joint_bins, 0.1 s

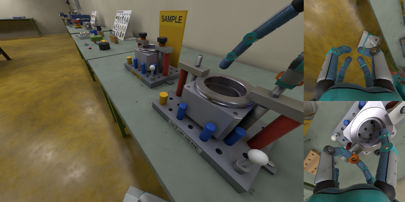R joints 87 45 -72 127 93 -88 137, 319 -103 962, 0 0 -100, 80 -60 0, 19, tips 0 -17 110, 76 0 122, 0 16 110, -75 0 122. L joints 68 111 -46 119 -63 98 4, 313 444 1110, 1 0 -100, 88 -47 0, 24, tips 0 19 123, 19 0 123, 0 -19 123, -19 0 124. Torso joints 430. Base. Camera 157 26 1030, 71 23 -66, 31 -95 0

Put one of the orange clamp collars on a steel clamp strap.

128 128 128 128 127 128 128 10 128 128 128 128 128 128 128 128 128 128 128 128 128 128 128 128 128 128 128 50 128 128 128 128 128 128 128 128 128 128 128 128 128 128 128 128
